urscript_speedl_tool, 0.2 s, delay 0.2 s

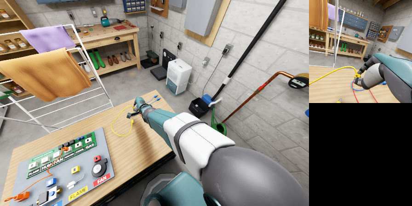R -127 541 385, -47 86 19, -2 -23 97, 2, tips 15 35 124, 16 59 125, 7 45 63. Base. Head 58 52. Camera 684, 0 79 62, 100 0 0

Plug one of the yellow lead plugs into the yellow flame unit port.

speedl(in_tool([-0.006, 0.004, -0.003, -0.02, 0.09, 0.12]), a=5)
rq_move(255)
set_thumb([0.000, 0.000, 0.000])
set_index([0.000, 0.000, 0.000])
set_middle([0.000, 0.000, 0.000])
set_base([0.000, 0.000, 0.00])
set_head([0.00, 0.00])
